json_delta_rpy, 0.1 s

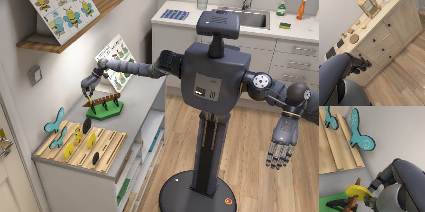R 114 -737 141, 9 -3 -100, 81 -58 8, 0, tips 15 39 124, 16 55 125, 7 45 63, -10 43 56, -22 41 51. L 422 358 457, 0 0 -100, -100 0 0, 96, tips 15 12 123, 21 -106 124, 4 -106 125, -13 -107 122, -28 -104 102. Base. Camera 1286 347 1223, -71 -36 -60, -46 89 2

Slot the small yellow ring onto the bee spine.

{"right": {"position": {"x": 0.1, "y": -0.1, "z": -6.5}}}
